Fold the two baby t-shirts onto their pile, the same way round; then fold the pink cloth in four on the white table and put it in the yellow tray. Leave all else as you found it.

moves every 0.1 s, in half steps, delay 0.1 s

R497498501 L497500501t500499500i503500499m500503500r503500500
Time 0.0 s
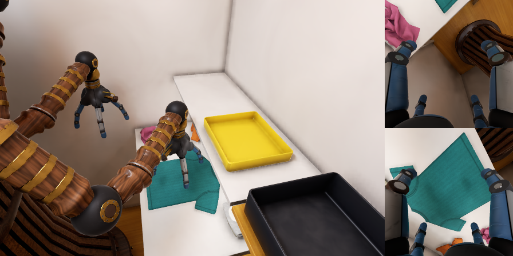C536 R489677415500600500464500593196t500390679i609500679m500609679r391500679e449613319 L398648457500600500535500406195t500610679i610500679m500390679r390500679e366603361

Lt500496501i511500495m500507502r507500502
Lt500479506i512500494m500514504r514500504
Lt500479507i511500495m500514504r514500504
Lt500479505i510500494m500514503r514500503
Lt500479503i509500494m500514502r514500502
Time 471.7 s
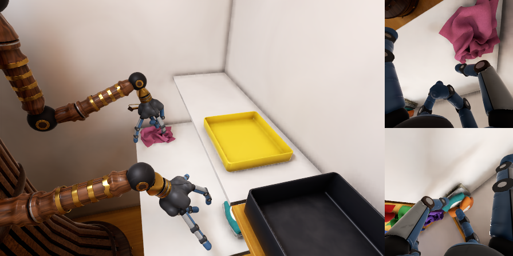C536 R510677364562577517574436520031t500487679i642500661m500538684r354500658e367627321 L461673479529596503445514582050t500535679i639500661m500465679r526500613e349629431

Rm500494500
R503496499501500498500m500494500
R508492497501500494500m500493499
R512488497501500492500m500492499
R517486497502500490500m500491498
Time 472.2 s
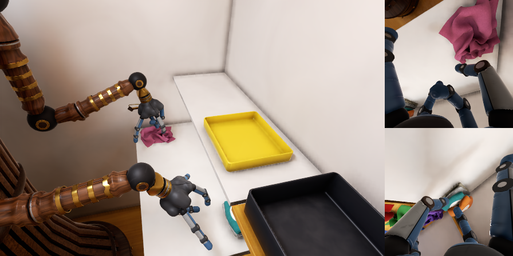C536 R512676364564575517572434520022t500487679i642500661m500529684r354500658e367627321 L461673479529596503445514582050t500535679i639500661m500465679r526500613e349629431

R523482497504500486500m500491497
R528482497505500485500m500490497
R531482499505500485500m500491497
R531482499505500485500m500493498
R531484499504500486500
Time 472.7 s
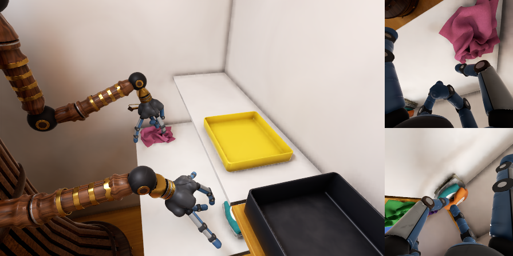C536 R519672364572567520564426518009t500488679i642500661m500516681r354500658e368627320 L461673479529596503445514582050t500535679i639500661m500465679r526500613e349629431

R533486500504500486500
R535488500504500486500
R534490502503500488500
R534494502502500490500
R536494503502500490500
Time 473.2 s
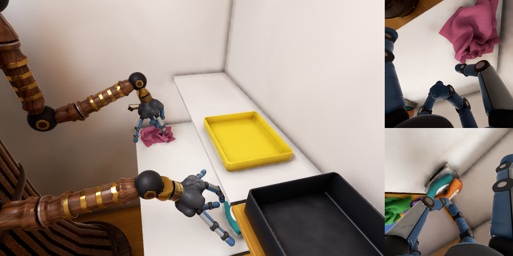C536 R530668364580556522554417515005t500488679i642500661m500512679r354500658e374628320 L461673479529596503445514582050t500535679i639500661m500465679r526500613e349629431

R535494505502500490500
R535496505502500490500
R535496505503500493500
R535496505502500495500
R534496507501500494500
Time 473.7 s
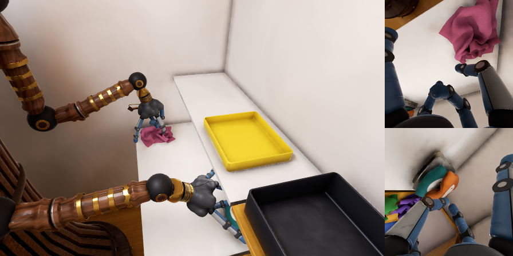C536 R539667366583550523548413513005t500488679i642500661m500512679r354500658e380629321 L461673479529596503445514582050t500535679i639500661m500465679r526500613e349629431

R534500507
R534506507500500500500
R531510505499500506500
R523520504498500510500
R514528502497500512500
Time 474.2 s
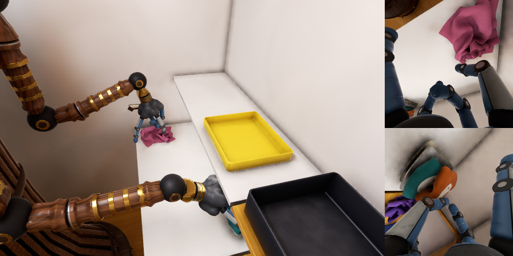C536 R550669368583550523548414513005t500488679i642500661m500512679r354500658e393629321 L461673479529596503445514582050t500535679i639500661m500465679r526500613e349629431

R504534500496500514500
R498534499496500514500
R496528498498500510500
R496526498499500508500
R496518498499500506500
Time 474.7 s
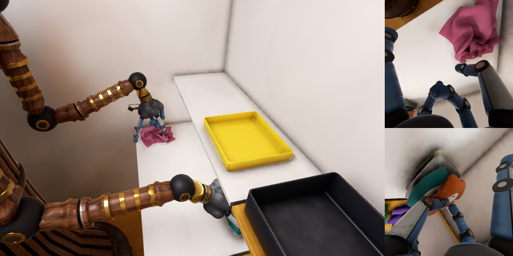C536 R551678368578559521557420516005t500488679i642500661m500512679r354500658e397629321 L461673479529596503445514582050t500535679i639500661m500465679r526500613e349629431

R496512498498500504500
hold
R498500499499500502500
hold
hold
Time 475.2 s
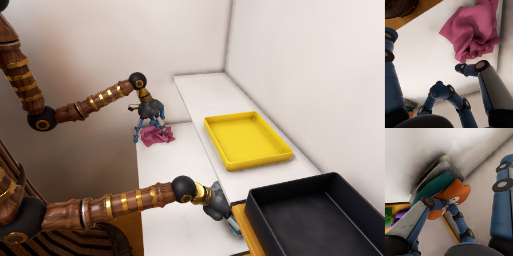C536 R551681368576562520560421516005t500488679i642500661m500512679r354500658e398629321 L461673479529596503445514582050t500535679i639500661m500465679r526500613e349629431

hold
R498492499501500498500
R498484499502500496500
R496476498502500495500
R494470499501500492500
R488462497502500490500
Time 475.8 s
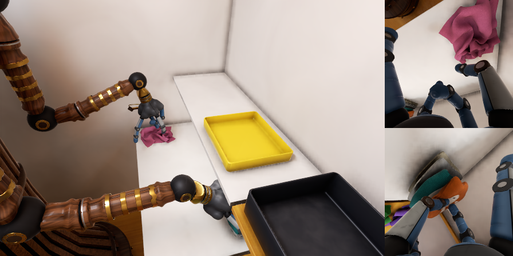C536 R551677368578559521557420515005t500488679i642500661m500512679r354500658e396629321 L461673479529596503445514582050t500535679i639500661m500465679r526500613e349629431

R482460496503500488500
R472464494504500486500
R461474494503500488500
R455484493
R452494494500500500500
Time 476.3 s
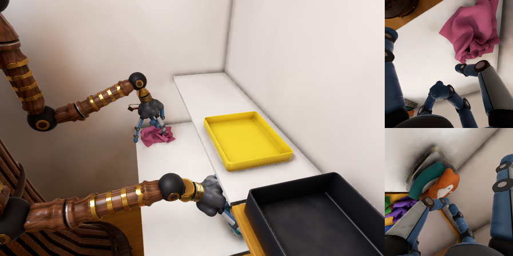C536 R545669367583551522550414514005t500488679i642500661m500512679r354500658e387629321 L461673479529596503445514582050t500535679i639500661m500465679r526500613e349629431

R452498498498500504500
R453500503498500510500e468496508
R452500505496500514500
R452500505495500515500
R453500507495500515500
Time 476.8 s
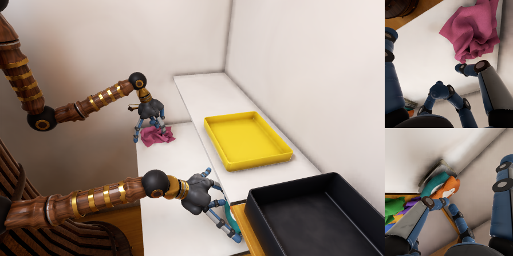C536 R532668367579557521555418515005t500488679i642500661m500512679r354500658e376628321 L461673479529596503445514582050t500535679i639500661m500465679r526500613e349629431

R453500507497500516500
R453500507497500516500
R453502507495500515500
R455504508495500515500
R455504508495500515500
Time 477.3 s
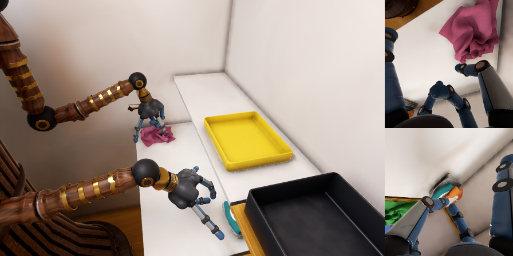C536 R517669369569569519567428518005t500488679i642500661m500512679r354500658e370627321 L461673479529596503445514582050t500535679i639500661m500465679r526500613e349629431

R454504510494500517500
R456504511496500518500
R463506510497500516500
R468506508497500512500
R475502506498500510500
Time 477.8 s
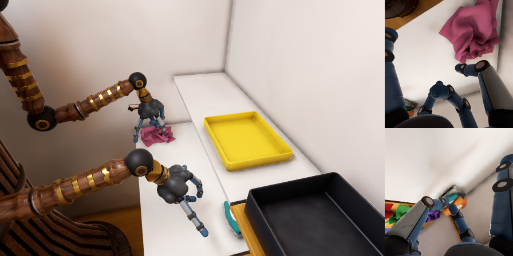C536 R507671371559579516576438521005t500488679i642500661m500512679r354500658e369627322 L461673479529596503445514582050t500535679i639500661m500465679r526500613e349629431

R482502505499500508500
R490500502
hold
hold
hold
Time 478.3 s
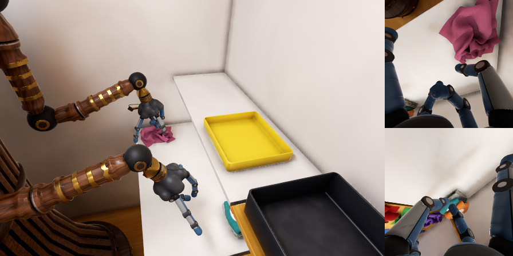C536 R503672373555582515579443522005t500488679i642500661m500512679r354500658e369627322 L461673479529596503445514582050t500535679i639500661m500465679r526500613e349629431

Lm500506501
hold
hold
Lm500506500
Lm500506500
Lm500506500
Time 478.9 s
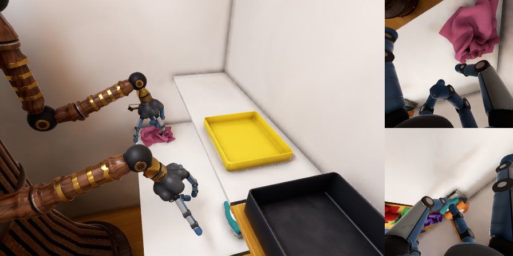C536 R503672373555582515579443522005t500488679i642500661m500512679r354500658e369627322 L461673479529596503445514582042t500535679i639500661m500473680r526500613e349629431

Lm500506500
Lm500506500
Lm500506500
Lm500506500
Lm500506500
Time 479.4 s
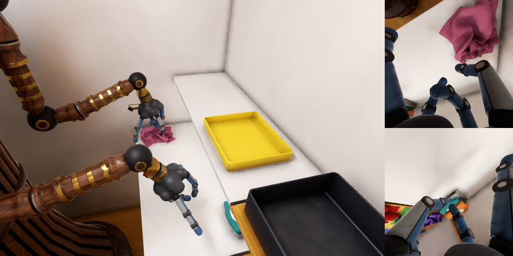C536 R503672373555582515579443522005t500488679i642500661m500512679r354500658e369627322 L461673479529596503445514582034t500535679i639500661m500481680r526500613e349629431

Lm500506499
Rt500493500i505500496r498500497
Rr507500506
Rt500494499r511500509
Rt500480507i504500496r512500509
